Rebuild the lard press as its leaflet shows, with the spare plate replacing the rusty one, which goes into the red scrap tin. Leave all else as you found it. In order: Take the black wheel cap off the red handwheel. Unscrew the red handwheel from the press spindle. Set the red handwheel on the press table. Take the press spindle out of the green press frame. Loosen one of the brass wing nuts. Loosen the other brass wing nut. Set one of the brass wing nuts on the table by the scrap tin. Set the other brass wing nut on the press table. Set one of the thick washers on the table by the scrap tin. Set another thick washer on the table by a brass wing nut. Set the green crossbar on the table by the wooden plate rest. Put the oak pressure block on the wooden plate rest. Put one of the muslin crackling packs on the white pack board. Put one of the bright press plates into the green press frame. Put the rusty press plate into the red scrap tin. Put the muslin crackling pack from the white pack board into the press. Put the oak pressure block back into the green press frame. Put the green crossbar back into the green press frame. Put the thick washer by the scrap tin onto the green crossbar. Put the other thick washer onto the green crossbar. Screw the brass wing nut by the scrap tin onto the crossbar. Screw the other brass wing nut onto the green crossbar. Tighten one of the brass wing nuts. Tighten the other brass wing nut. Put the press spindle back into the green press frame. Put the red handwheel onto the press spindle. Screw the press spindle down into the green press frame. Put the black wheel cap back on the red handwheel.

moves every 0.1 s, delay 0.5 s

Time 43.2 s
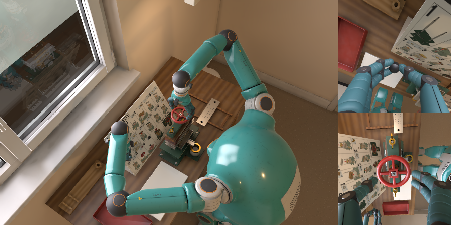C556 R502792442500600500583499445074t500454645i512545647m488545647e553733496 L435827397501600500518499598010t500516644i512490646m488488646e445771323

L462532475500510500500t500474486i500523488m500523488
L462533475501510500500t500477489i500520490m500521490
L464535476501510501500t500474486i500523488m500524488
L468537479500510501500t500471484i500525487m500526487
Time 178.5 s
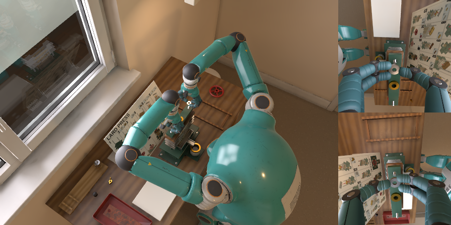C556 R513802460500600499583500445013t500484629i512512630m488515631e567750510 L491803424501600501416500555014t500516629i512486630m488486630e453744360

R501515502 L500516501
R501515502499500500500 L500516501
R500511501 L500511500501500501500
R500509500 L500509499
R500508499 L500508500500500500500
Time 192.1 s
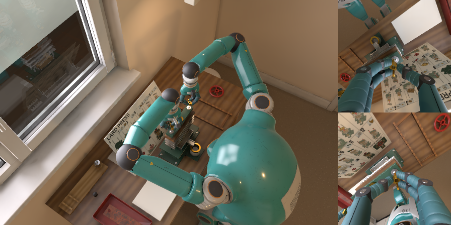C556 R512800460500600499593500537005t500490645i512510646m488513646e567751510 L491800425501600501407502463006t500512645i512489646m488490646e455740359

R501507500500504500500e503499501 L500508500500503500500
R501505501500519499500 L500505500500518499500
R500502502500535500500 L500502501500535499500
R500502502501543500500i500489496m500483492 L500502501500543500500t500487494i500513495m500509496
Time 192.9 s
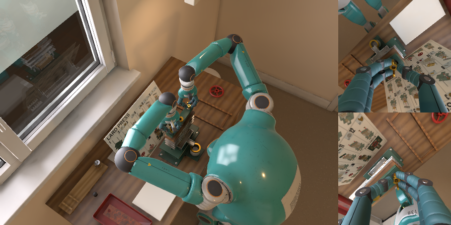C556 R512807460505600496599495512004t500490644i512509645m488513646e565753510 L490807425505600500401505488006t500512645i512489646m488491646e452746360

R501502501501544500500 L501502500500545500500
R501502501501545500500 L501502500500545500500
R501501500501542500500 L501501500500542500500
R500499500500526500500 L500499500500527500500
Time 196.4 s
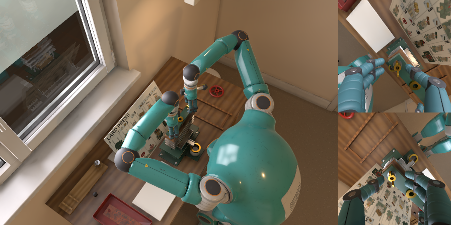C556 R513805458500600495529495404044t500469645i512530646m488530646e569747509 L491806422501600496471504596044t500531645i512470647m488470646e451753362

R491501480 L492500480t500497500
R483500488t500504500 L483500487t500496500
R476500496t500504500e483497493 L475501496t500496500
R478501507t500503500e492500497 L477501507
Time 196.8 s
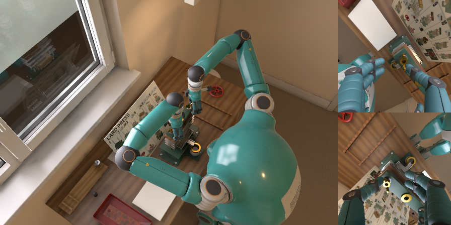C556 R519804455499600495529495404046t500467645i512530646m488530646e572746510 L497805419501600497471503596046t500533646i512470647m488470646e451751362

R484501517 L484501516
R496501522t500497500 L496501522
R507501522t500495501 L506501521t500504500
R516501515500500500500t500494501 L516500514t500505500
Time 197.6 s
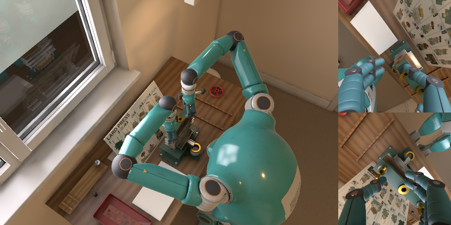C556 R511805454500600494529495404039t500473645i512530646m488530646e567746509 L489806419501600496471504596040t500527645i512470647m488470646e450753360

R494500480t500503500 L494500479t500497500
R485500486t500505499 L485500485t500495500
R477500494t500506499 L476501493t500495500
R474500505 L474501505t500497500
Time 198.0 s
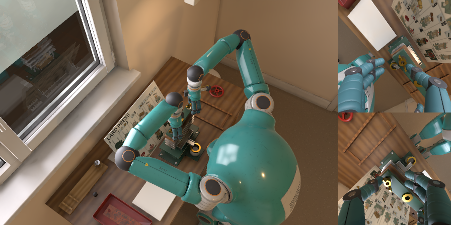C556 R519805455500600495529495404048t500465646i512530646m488530646e572746510 L497806420501600496471504596047t500534645i512470647m488470646e451752362

R481501515e501501501 L480501514
R493502521 L493501521
R504501522t500496501 L505501522t500503501
R514501517t500495501 L514501516t500504501e507495519
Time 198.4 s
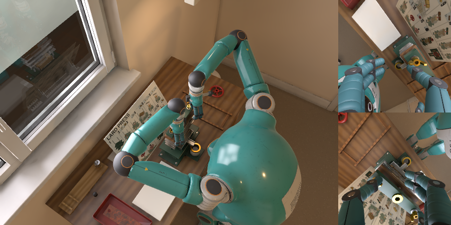C556 R517805449500600495528495404045t500468645i512530646m488530646e564745507 L495806413501600497472503596045t500532646i512470647m488470646e449753355

R520501508t500495501 L520500507t500505500
R521500497t500496501 L521500496t500504500
R517500487 L517500486
R506500481 L507500480
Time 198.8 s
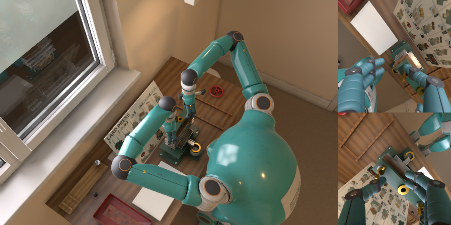C556 R511805454500600494529495404039t500473644i512530646m488530646e566746508 L489806418501600496471504596041t500527645i512470647m488470646e450754359

R496500479t500503500 L497500479t500497500
R486500484 L487500484t500495499
R478500492t500505499 L478501491t500494499
R474500503t500504499 L472501502t500495499
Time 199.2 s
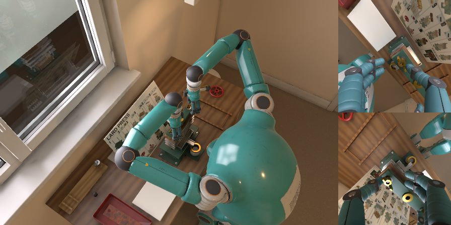C556 R518805456500600495529495404047t500466646i512530646m488530646e572746510 L496806420501600496471504596048t500535646i512470647m488470646e451752362

R479501513 L477501512
R491501520t500498500 L490501520
R503501523t500496501 L503501522t500503501
R512501518t500495501 L513500517t500504501
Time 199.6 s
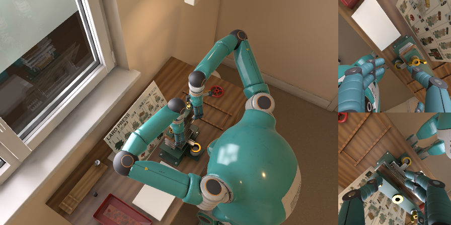C556 R517805449500600495528495404045t500468646i512530646m488530646e564745507 L496806413501600497472504596045t500532646i512470647m488470646e449752355

R519501510t500495501 L519500509t500505501
R521500499t500496501e516496502 L521500498
R518500489t500498500e507493499 L519500489t500502500
R509500481 L509500481500501500500
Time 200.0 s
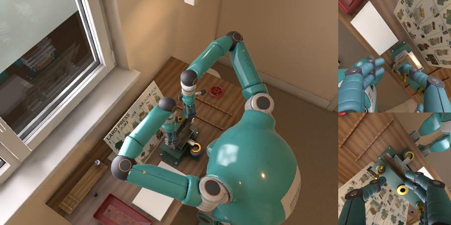C556 R511805452500600494529495404039t500473645i512530646m488530646e564747508 L488806417501600496471504596040t500527644i512470647m488470646e449753357

R499500479 L499500479t500498500
R488500483t500504499 L488501482t500496500
R480500490t500506499 L480501489t500494500
R474500500t500505500 L474501499t500495499
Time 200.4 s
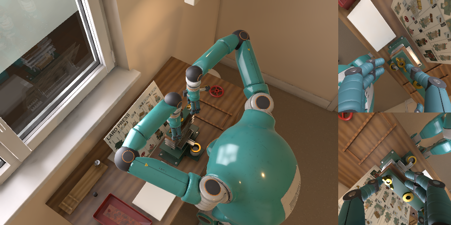C556 R518806456500600495529495404047t500466646i512530646m488530646e572746510 L496806420501600496471504596047t500534646i512470647m488470646e451752363

R477501510t500503500 L476501510
R488501519 L487502518e502499508
R498499523t500503501i500496500m500496500 L498500522t500497501i500505500m500504500
R502490517t500503501i500495500m500495500 L503489516t500497501m500505500
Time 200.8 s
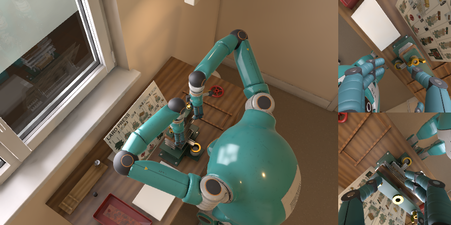C556 R519806449501600495528495404048t500465646i512530646m488530646e567745508 L497806414501600497473503596048t500535646i512470647m488470646e450753358

R502481509i500495500 L503479508t500497501i500505500
R503482509i500495500m500495500 L505481509i500505500m500504500
R505489513500497500500t500503500i500498500m500498500 L507489513500497500500i500501500m500501500
R504495511500480500500t500512496i500492498m500492498 L505496511500480500500t500493498i500506499m500505499
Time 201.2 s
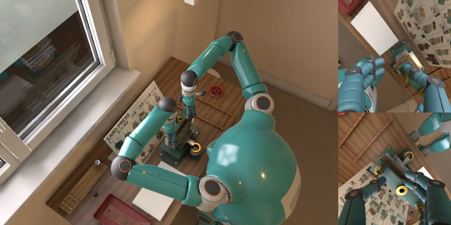C556 R511806453500600494529495404039t500474645i512530646m488530646e565747508 L488807417501600496472504596040t500527644i512470647m488470646e450753358

R501499504500462500500t500499500i500498500m500498500e498504501 L501499504500461500500t500501500i500501500m500503500
R499500500500454500500t500496501e494504500 L498500500500452500500t500501500i500501500
R499500499500452500500t500494502m500502501 L499499499500451500500t500503501m500500501
R499500500500452500500 L500500500499452500500
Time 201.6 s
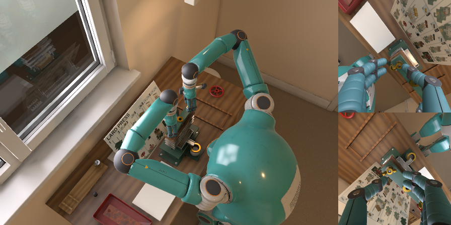C556 R512799458500600495530495405030t500477646i512524646m488524646e570745509 L490800422501600496471504596030t500523646i512476647m488475646e452750363

R500500500500452500500 L500500500499451500500
R500500500500453501500e496503500 L499500500500451500500
R500500500500452501500 L499500499500452500500
R500500500500452500500 L500500499500452500500
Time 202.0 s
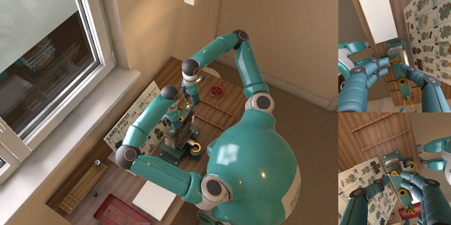C556 R513798460502600495575495434026t500478645i512521646m488521646e568747509 L491799424503600497424504565027t500522645i512478647m488478646e453746362

R500501500500456500500 L500500500500455500500
R499500500500472500500 L500499500500471500500
R500500500500489500500 L500500500500489500500
hold
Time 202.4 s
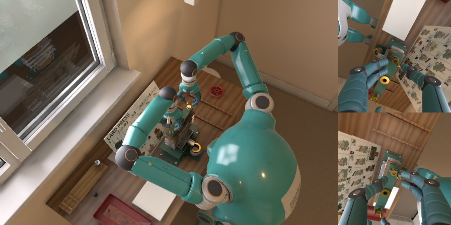C556 R513798460504600498600496500027t500477646i512521646m488522646e566750509 L491799424505600499400505497028t500523646i512478647m488478647e454741359

R500500500 L500500500
R500502500 L500502500
R501510500499502502500 L501510500499499502500e502499504
R501519500498502504500e511507505 L501520500499499504500e502500507
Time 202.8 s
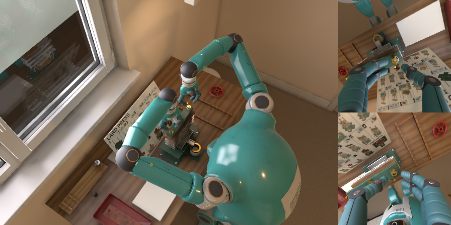C556 R513799460504600500587496550027t500477646i512521646m488522646e564752510 L491799424505600502415505448028t500523646i512478647m488478647e455739357

R501521500498501504500 L501521501
R500517500 L500516501500500501500
R500511500 L499510499
hold
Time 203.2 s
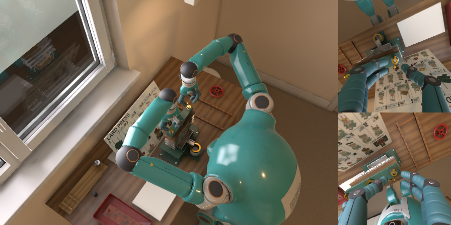C556 R513799460504600500587497550027t500477646i512521646m488522646e565753510 L491800424505600502415505447028t500523646i512478647m488478647e455739358

L500500500
Rt500505500i500496500m500496500 Lt500495500i500504500m500505500
Rm500495500 Li500505500
Rt500505500i500496500 Lt500495500i500505500m500506500
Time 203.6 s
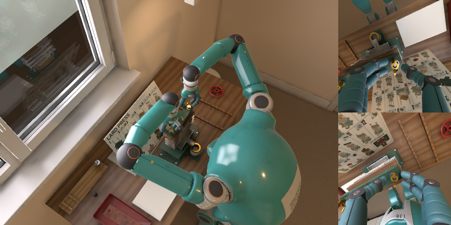C556 R513807460500600498587501548027t500477646i512521646m488522646e567756512 L491808424501600501415501447028t500523646i512478647m488478647e455741360

Rt500505500i500496500m500495500 Lt500495500i500505500m500506500
Rt500505500i500496500m500495500 Lt500495500i500505500m500506500
Rt500501500i500496500m500495500 Lt500495500i500505500m500506500
Ri500495500m500495500 Lt500500499i500505500m500506500
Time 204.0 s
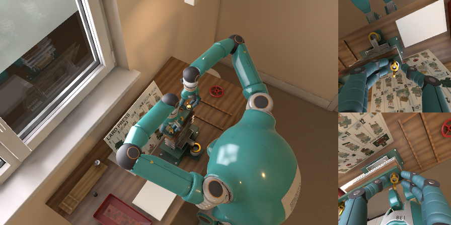C556 R513808460500600498587501548023t500479646i512520646m488520646e567756512 L491808424501600501415501447024t500521646i512480647m488480647e455741360

Ri500496500m500495500 Lt500501500i500505500m500506500
Ri500495500m500495500 Lt500498499i500501499m500501499
Ri500495500m500495500 Lt500489497i500504498m500505498
Ri500495500m500500499 Lt500482493i500509496m500510495
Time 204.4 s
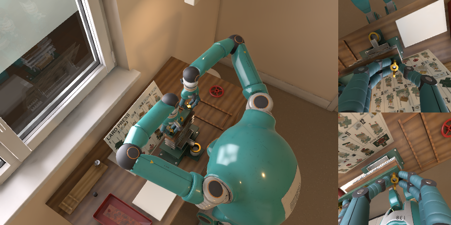C556 R513808460499600498587501548014t500484646i512515646m488514647e567756512 L491808424501600501415501447012t500515646i512486647m488487647e455741360

Rt500502499i500499500m500498499 Lt500479490i500513494m500514493
Rt500510496i500495497m500493497 Li500514494
Rt500516493i500490495m500487495 Lm500514493
R500500500500503500500t500514494m500488495 L501500500500502500500
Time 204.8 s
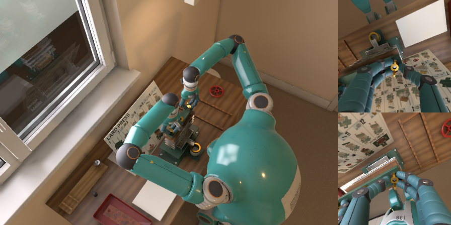C556 R513808460500600498587501548010t500483646i512510647m488510647e567756512 L491808424501600501415502447010t500516646i512489647m488490647e455741360

R500500500500517500500 L501500500500516500500
R500500500501532500500 L501500500500532500500
R500500500501540500500 L501499500500540500500
R500500500500541500500 L501499500500542500500
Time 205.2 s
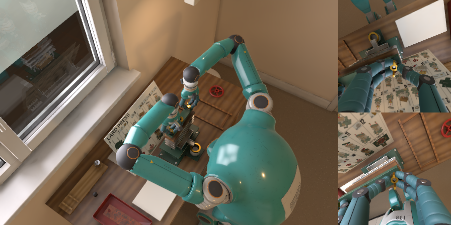C556 R513808460500600498587501548007t500485645i512509646m488509647e567756512 L491808424501600501415501447006t500513645i512490646m488491646e455741360

R500500500500541500500t500514494m500488495e503493499 L501500499500542500500i500515493m500511495
R500500499500541500500t500513495i500493497 L501500499500542500500
R500500499500541500500i500493497m500487495 L501499499501542501500e499505502
R500500499500538500500m500486494 L501500498501539501500
